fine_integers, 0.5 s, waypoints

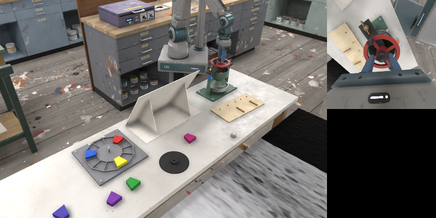R 307 292 243, 1 -1 -100, -93 -38 0, 42. Base. Camera 1891 158 952, -81 -12 -58, -14 99 0
30719,29237,24326,26069,-17505,127,4250,0,0,0

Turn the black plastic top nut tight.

30726,29177,24211,31273,-1498,131,4250,-4,-1,4
